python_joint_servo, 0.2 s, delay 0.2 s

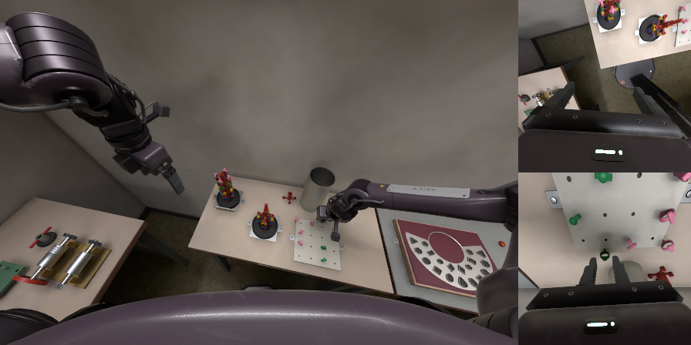R joints 78 58 -120 105 -43 -29 140, 432 -291 57, 25 -8 -97, 17 98 -4, 29. L joints 152 49 -136 124 -75 33 124, 393 240 405, 0 0 -100, -50 -87 0, 110. Torso joints 852. Base. Camera 130 -2 757, 62 -1 -78, -2 -100 0
right.servo_j([1.361, 1.008, -2.098, 1.825, -0.759, -0.504, 2.439])
right.gripper.move(0.029)
left.servo_j([2.658, 0.856, -2.375, 2.171, -1.305, 0.581, 2.162])
left.gripper.move(0.110)
torso.move(0.852)
base.move(0.000, 0.000, 0.000)

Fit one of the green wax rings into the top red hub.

right.servo_j([1.309, 0.895, -2.083, 1.750, -0.844, -0.572, 2.564])
left.servo_j([2.659, 0.856, -2.374, 2.173, -1.306, 0.582, 2.164])
